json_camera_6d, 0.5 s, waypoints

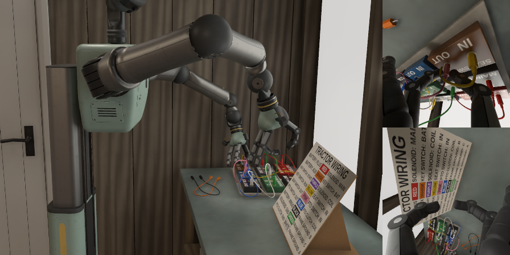R 285 73 1282, 36 90 23, -90 41 -17, 22, tips 0 -20 129, 23 102 129, 0 19 131, -23 102 129. L 251 167 1996, 20 96 -17, 68 -1 73, 10, tips 0 15 144, 23 -93 137, 0 -13 146, -23 -95 135. Base. Camera 606, 1 -98 -19
{"right": {"position": [0.285, 0.073, 1.282], "rotation": [0.246, 0.147, -0.958, -0.898, 0.406, -0.168], "gripper": 0.022, "thumb": [0.000, -0.020, 0.129], "index": [0.023, 0.102, 0.129], "middle": [0.000, 0.019, 0.131], "ring": [-0.023, 0.102, 0.129]}, "left": {"position": [0.251, 0.167, 1.996], "rotation": [-0.704, 0.269, 0.657, 0.680, -0.012, 0.734], "gripper": 0.010, "thumb": [0.000, 0.015, 0.144], "index": [0.023, -0.093, 0.137], "middle": [0.000, -0.013, 0.146], "ring": [-0.023, -0.095, 0.135]}, "base": [0.000, 0.000, 0.000]}

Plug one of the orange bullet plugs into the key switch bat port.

{"right": {"position": [0.285, 0.073, 1.282], "rotation": [0.246, 0.148, -0.958, -0.898, 0.406, -0.168], "gripper": 0.022, "thumb": [0.000, -0.021, 0.129], "index": [0.023, 0.102, 0.130], "middle": [0.000, 0.019, 0.131], "ring": [-0.023, 0.102, 0.130]}, "left": {"position": [0.250, 0.158, 1.996], "rotation": [-0.705, 0.268, 0.656, 0.679, -0.011, 0.734], "gripper": 0.022, "thumb": [0.000, 0.022, 0.145], "index": [0.023, -0.102, 0.129], "middle": [0.000, -0.019, 0.147], "ring": [-0.023, -0.103, 0.129]}, "base": [0.000, 0.000, 0.000]}
